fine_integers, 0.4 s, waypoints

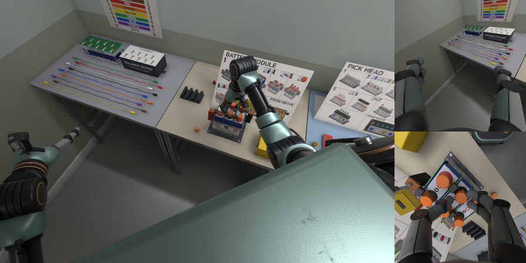R 507 -359 167, 0 0 -100, -4 100 0, 25, tips 0 -21 146, 12 20 147, -12 20 147. L 530 282 348, 93 4 -37, -5 -97 -25, 126, tips 0 75 145, 12 -74 147, -12 -74 147. Base. Camera 116 -27 801, 47 -20 -86, -39 -92 0
50655,-35862,16667,600,-31363,-43,2456,0,-2135,14583,1151,2037,14666,-1151,2026,14684,53033,28214,34843,-24430,2796,-16490,12610,0,7513,14545,1151,-7407,14654,-1152,-7407,14653,0,0,0

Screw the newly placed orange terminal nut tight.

50742,-35780,16406,14777,-27642,-19,1756,0,-1535,14583,1152,1537,14666,-1151,1426,14684,53026,28190,34853,-24430,2791,-16501,12610,0,7516,14543,1152,-7410,14652,-1151,-7410,14652,0,-1,1
